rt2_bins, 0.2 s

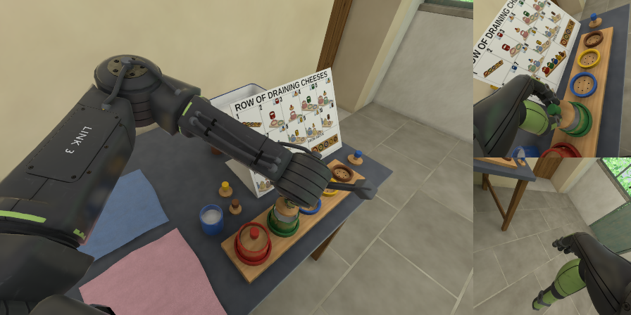R 156 -569 191, 0 0 -100, 100 0 0, 96, tips 15 -12 123, 21 106 124, 4 106 125, -13 107 122, -28 104 102. L 423 -5 137, 0 0 -100, -99 -15 0, 15, tips 16 -32 124, 24 -61 125, 7 -62 125, -10 -43 56, -22 -42 51. Base. Head 18 45. Camera 98 23 576, 67 22 -71, 31 -95 0

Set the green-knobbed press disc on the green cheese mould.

0 128 128 128 128 128 128 0 128 128 128 128 128 128 128 128 128 128 128 128 128 128 128 128 128 127 128 128 128 254 128 128 128 128 128 128 128 128 128 128 128 128 128 128 128 128 128 128 128 128
